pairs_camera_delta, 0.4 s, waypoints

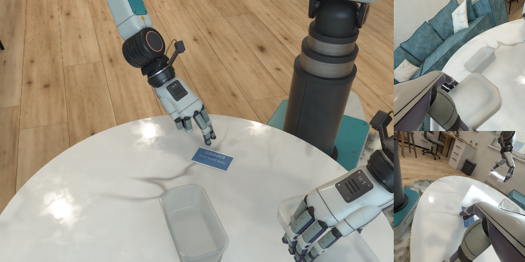R -6 -11 980, 15 66 73, 65 49 -58, 93, tips 15 -10 122, 24 104 119, 6 105 123, -9 31 78, -18 32 70. L 188 156 617, 0 77 64, 97 -14 18, 93, tips 15 9 122, 21 -100 120, 4 -97 123, -12 -96 119, -28 -93 102. Camera 1097, 0 -77 -64

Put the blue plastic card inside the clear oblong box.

R: position x=+0 y=+2 z=-2 rotation rx=+0.0 ry=-0.1 rz=-0.1 thumb thumb_x=+0 thumb_y=-1 thumb_z=+0 index index_x=+0 index_y=+0 index_z=+0 middle middle_x=+0 middle_y=+0 middle_z=+0 ring ring_x=+0 ring_y=+0 ring_z=+0 little little_x=+0 little_y=+0 little_z=+1 | L: position x=+1 y=+1 z=-1 rotation rx=+0.0 ry=-0.2 rz=-0.2 grip=-15 thumb thumb_x=+0 thumb_y=-37 thumb_z=+0 index index_x=+0 index_y=+18 index_z=+3 middle middle_x=+1 middle_y=+14 middle_z=+0 ring ring_x=+0 ring_y=+9 ring_z=+1
